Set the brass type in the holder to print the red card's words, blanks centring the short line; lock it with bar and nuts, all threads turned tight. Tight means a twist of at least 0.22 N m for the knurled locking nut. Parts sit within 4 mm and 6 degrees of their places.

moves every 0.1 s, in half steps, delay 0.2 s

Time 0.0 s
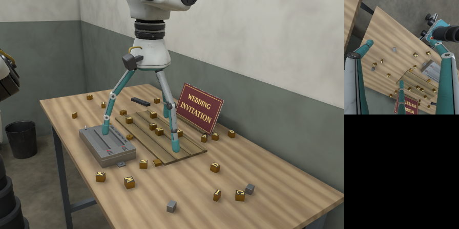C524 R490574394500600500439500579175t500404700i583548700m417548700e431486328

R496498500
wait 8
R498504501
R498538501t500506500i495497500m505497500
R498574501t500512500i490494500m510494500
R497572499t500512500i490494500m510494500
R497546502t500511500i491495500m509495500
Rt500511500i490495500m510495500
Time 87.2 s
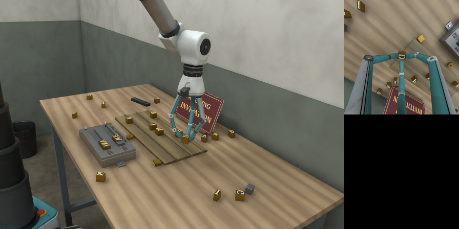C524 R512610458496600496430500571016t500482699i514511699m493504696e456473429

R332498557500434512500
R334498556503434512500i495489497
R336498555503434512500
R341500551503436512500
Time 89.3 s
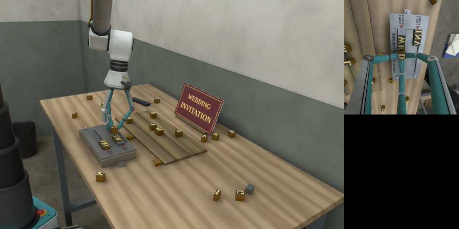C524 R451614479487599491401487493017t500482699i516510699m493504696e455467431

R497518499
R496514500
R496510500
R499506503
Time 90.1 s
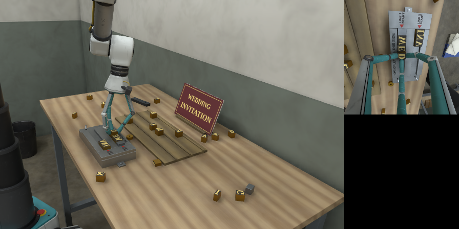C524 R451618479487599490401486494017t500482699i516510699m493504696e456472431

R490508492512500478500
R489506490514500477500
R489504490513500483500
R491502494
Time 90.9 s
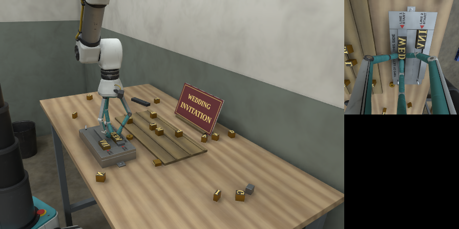C524 R451620478500600498400499494017t500482699i516510699m493504696e455471429

hold
R496500498t500503499i496494498
Rt500501500i500500501
Rt500499500i501500500m499501500
Rt500499500i502501500m498501500
R497498499t500498500i503501500m497502500
R497494499t500498500i504501500
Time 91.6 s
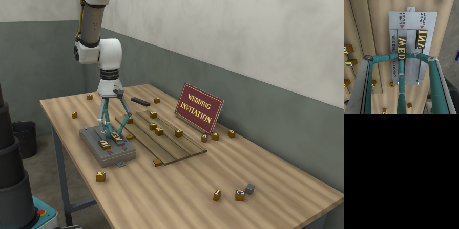C524 R451620478500600499400500494019t500481699i516511699m493504696e455471429

R497488499t500498500i504501500m498501500
R499480498i501500500
R509470492m495502501
R525464479500502500500t500499500i500500501m492504502
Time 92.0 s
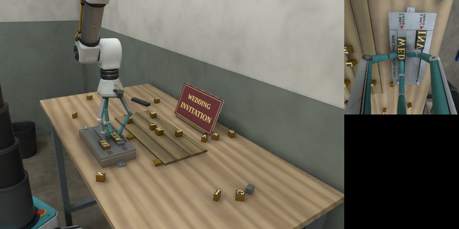C524 R451620478500600498400500494025t500478699i520512699m490506696e455470429

R553464457500518500500i501500500m492504502
R579472438500538500500m495503502e480440506
R605480419502558499500t500499500m497502501e484450508
R622488406501570497500e492464514
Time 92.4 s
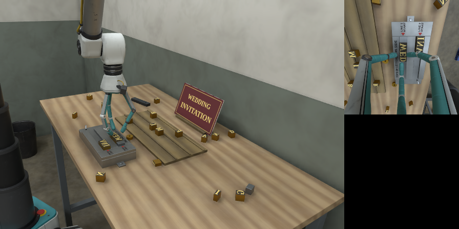C524 R456615474500600498400500498031t500477699i520512700m482510698e453463430

R633492396501576497500e504474526
R636496393499580498500e514492529
R637496392499580498500e514512515
R636496393501582497500
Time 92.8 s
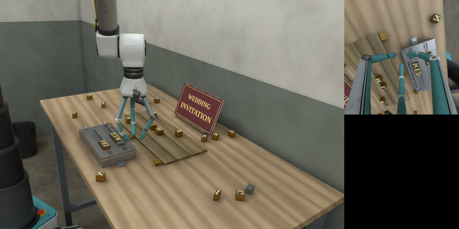C524 R475613459499600499406500535034t500477699i520512699m480511699e451456432

R630496391501582497500
R624496393502582499500
R623496391500582500500
R623498391500582500500
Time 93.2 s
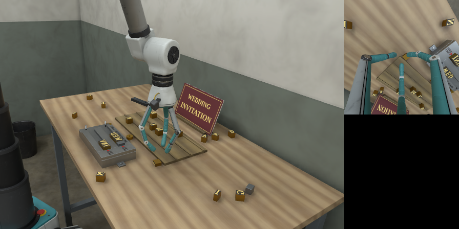C524 R498613441500600499431501572034t500477699i520512699m480511699e452458432

R624500393500580500500
R620504395499578498500
R608516405499572498500
R590530422499562498500
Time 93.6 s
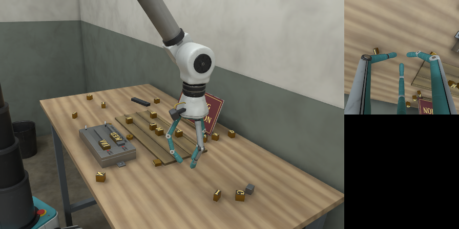C524 R518613423500600500468500595034t500477699i520512699m480511699e453471427

R560540445499546498500
R533544467499530498500
R513532483499516498500
R503516493499508498500
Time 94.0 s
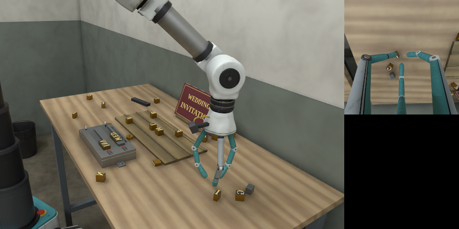C524 R533620411499600500503500600034t500477699i520512699m480511699e458493430

hold
hold
hold
hold
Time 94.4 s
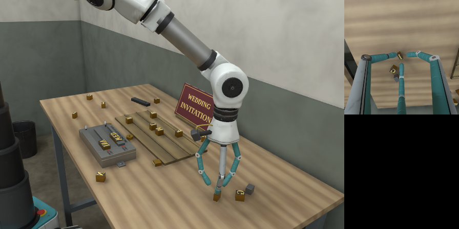C524 R534622410500600500506500600034t500477699i520512699m480511699e459497431

R492504503
R490514504499500498500
R490524504
R492526503
R494520502
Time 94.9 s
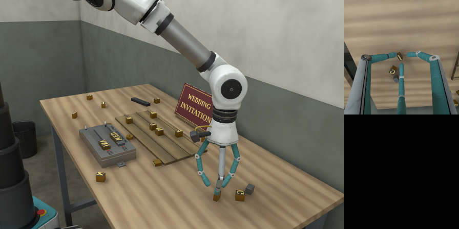C524 R534624410500600500506500600034t500477699i520512699m480511699e459497431

R494514502t500502500i498499500m502499500
Rt500507500i493496500m507496500
Rt500511500i490494500m510494500
Rt500506500i490494500m510494500
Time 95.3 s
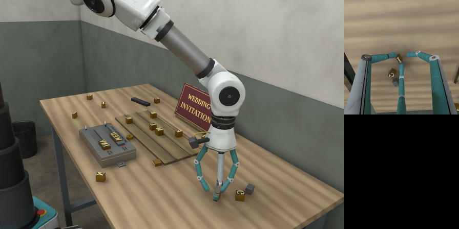C524 R534628410500600500506500600032t500478699i519512699m481511699e459501432

R495496503t500502499i499499499m503497498
Rt500505497i497498497m508492495
R495494503t500506497
R497474502t500510498i494497498m509491497
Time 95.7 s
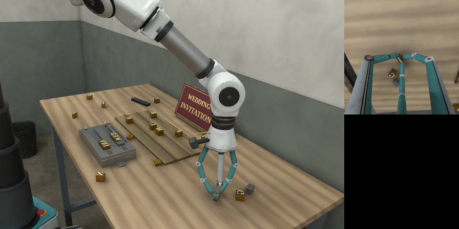C524 R534628410500600500506500600021t500481700i511506699m485511700e459501432

R497448502500502500500
R494414506500504500500
R485394517498508501500t500508498m508488497
R457404544497512502500
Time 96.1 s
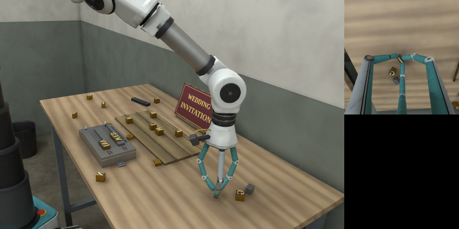C524 R534624410500600500507500600015t500483699i506504696m486512700e459499432

R424430574496516505500
R392462599496518505500
R373480607497520507500m507487495
R361492605496520505500e488414519
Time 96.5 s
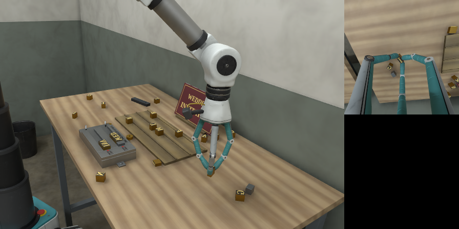C524 R527611417499600498513502599015t500483700i505504696m486511700e456481428

R353496601497520507500e494422532
R350498595496520505500
R348498592497520507500
R347500588496518505500
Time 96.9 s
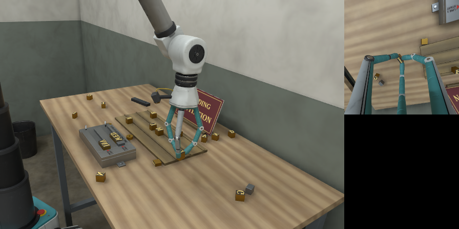C524 R506610433496600495524505597015t500482700i505504696m485510699e453463430

R347500583496518505500e516448585
R352500577498518504500e521456600
R357500574498518504500e513472570
R360500570497518507500e496496498
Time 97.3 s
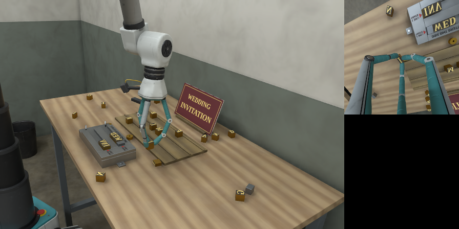C524 R480610448493599493534509594015t500482700i505503696m485510699e455449447

R355502573498518504500e484518434
R356506572498518504500e486536419
R369510566498516504500
R395514559497514502500
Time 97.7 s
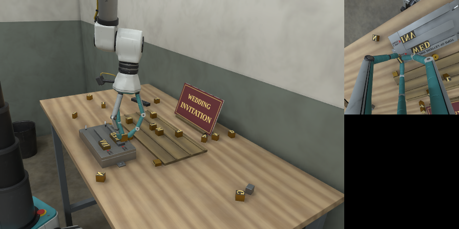C524 R461610458490599491541512590015t500482700i505503696m485510699e454448446

R422520545
R447522529498506501500
hold
R486508504501502502500
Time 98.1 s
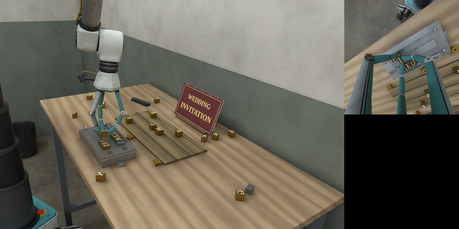C524 R444613467488599490548514587015t500482700i505503696m485510699e454458435

hold
hold
R497498499
hold
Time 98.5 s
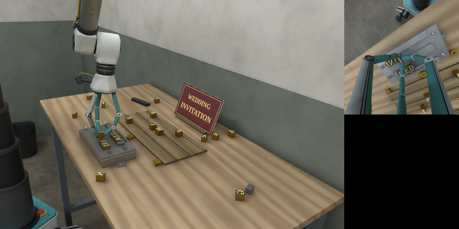C524 R442614468487599491548514586015t500482700i505503696m485510699e454460435

R499502498
R500508496503498501500
R500514496
R498516497
R497514499
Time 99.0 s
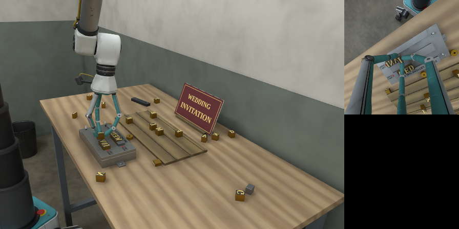C524 R443615468487599491548514587015t500482700i505503696m485510699e454460435

R496510500m507488497
R498506501
R501504502
R501504502
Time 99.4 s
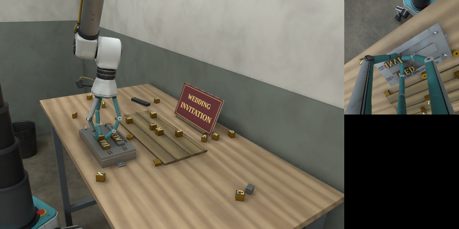C524 R443618468487599492548513587016t500482700i505503696m484510700e455463434

R500504500502500496500
R495506496507500489500
R490508492513500480500
R489508490514500477500
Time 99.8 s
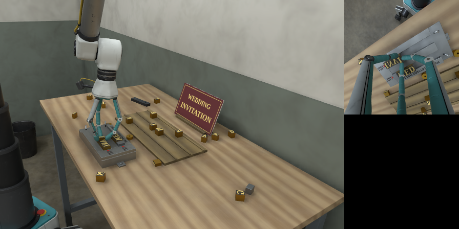C524 R443619468488599492548513587016t500482700i505503696m484509700e455464434

R490508492512500481500
R494506494509500487500
hold
hold
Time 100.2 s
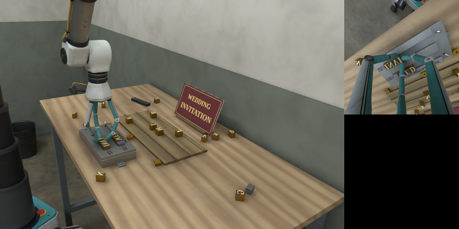C524 R443620467499600499548501588016t500482700i505503696m485510700e452466428

hold
hold
hold
R499502498t500505498m504494498
Rt500501500m500499500
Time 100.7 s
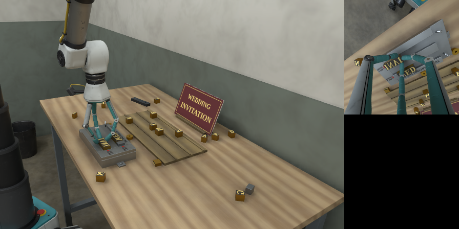C524 R443620467500600501548499588016t500482699i505503696m485510699e451466426

Rt500499500i501500500m499500500
R499500498t500498500i502501500m498501500
Rt500497500i503502500m498501500
R499496498t500497500i503502500m497501500
R497490499t500495500i503502500m495502500
R497482502t500495500
R502470515t500499500i507504501m499500500
